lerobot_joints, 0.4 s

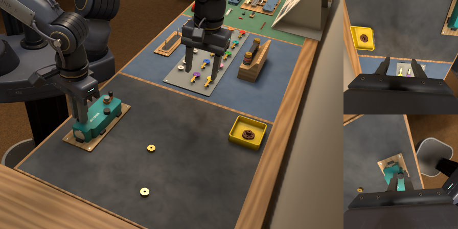R joints -30 47 9 90 -26 59 117, 433 57 55, 0 1 -100, -89 -45 0, 16. L joints 16 18 2 90 -22 69 -54, 450 373 132, 0 0 -100, -74 -67 0, 60. Torso joints 476. Base. Camera 1118 -33 643, -68 34 -65, 39 92 7
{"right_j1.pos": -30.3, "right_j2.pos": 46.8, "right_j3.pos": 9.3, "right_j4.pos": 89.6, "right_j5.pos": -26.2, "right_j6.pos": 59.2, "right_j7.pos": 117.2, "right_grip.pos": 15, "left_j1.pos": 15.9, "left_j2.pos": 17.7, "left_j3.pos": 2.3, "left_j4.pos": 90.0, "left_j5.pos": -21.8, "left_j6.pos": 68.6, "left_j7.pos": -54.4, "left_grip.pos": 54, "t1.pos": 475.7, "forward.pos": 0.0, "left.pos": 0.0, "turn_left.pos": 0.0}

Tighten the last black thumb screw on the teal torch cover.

{"right_j1.pos": -30.5, "right_j2.pos": 46.6, "right_j3.pos": 9.1, "right_j4.pos": 89.9, "right_j5.pos": -26.3, "right_j6.pos": 58.9, "right_j7.pos": 117.7, "right_grip.pos": 28, "left_j1.pos": 15.9, "left_j2.pos": 17.7, "left_j3.pos": 2.2, "left_j4.pos": 90.0, "left_j5.pos": -21.8, "left_j6.pos": 68.6, "left_j7.pos": -54.4, "left_grip.pos": 54, "t1.pos": 475.6, "forward.pos": 0.0, "left.pos": -0.1, "turn_left.pos": 0.0}
